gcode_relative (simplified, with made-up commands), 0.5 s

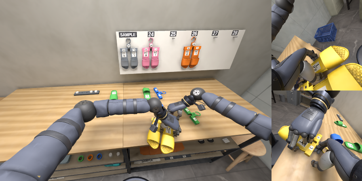R 459 -241 17, -27 5 -96, 18 98 0, 29, tips 15 25 124, 24 69 125, 7 69 125, -10 40 66, -21 39 60. L 383 -197 18, 6 -5 -100, 34 94 -3, 48, tips 15 -14 124, 24 -78 125, 6 -77 125, -10 -42 56, -22 -41 51. Base. Head -1 40. Camera 135 -2 542, 77 -1 -64, -2 -100 0

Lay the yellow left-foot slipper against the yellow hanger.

T1 G91 G1 X0.0 Y0.0 Z0.0 A0.0 B0.0 C0.0 S30.1
T1 M100 (middle) -1.0 0.9 0.1
T2 G91 G1 X7.3 Y-3.3 Z-0.4 A0.0 B0.0 C0.0 S39.3
T2 M100 (thumb) -0.2 11.9 1.5
T2 M100 (index) 0.9 -6.4 0.5
T2 M100 (middle) 0.3 -5.1 1.1
